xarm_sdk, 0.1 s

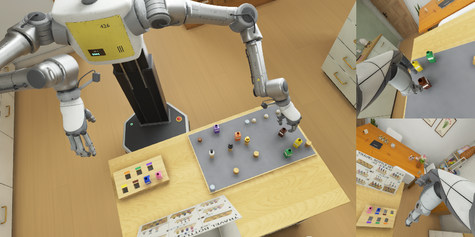R 562 11 548, 0 0 -100, 100 0 0, 104, tips 9 -10 133, 25 112 135, 7 113 135, -11 113 131. L 383 770 97, 0 0 -100, -77 -64 0, 22, tips 14 -24 134, 16 -77 136, 7 -47 80, -11 -44 71. Base. Camera 951 365 1253, -51 -9 -86, 5 99 -13
right.set_servo_cartesian([562.1, 11.1, 547.7, -179.9, 0.1, 90.0])
right.set_gripper_position(850)
right.move_thumb(8.8, -10.0, 133.1)
right.move_index(24.9, 112.2, 134.9)
right.move_middle(6.5, 112.7, 135.3)
right.move_ring(-11.4, 113.1, 131.4)
left.set_servo_cartesian([383.3, 770.4, 97.1, -180.0, -0.1, -50.5])
left.set_gripper_position(182)
left.move_thumb(14.1, -23.6, 134.4)
left.move_index(16.0, -77.2, 135.7)
left.move_middle(6.8, -46.8, 80.1)
left.move_ring(-10.8, -43.6, 70.8)
base.move(0.0, 0.0, 0.0)

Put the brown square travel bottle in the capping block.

right.set_servo_cartesian([562.1, 11.2, 547.7, -179.9, 0.1, 90.0])
left.set_servo_cartesian([382.8, 770.1, 77.6, -180.0, -0.1, -50.3])
left.set_gripper_position(181)
left.move_thumb(14.0, -23.2, 134.4)
left.move_index(15.9, -76.7, 135.6)
left.move_middle(6.8, -46.9, 80.3)
left.move_ring(-10.8, -44.1, 70.2)
base.move(0.2, -0.1, 0.0)
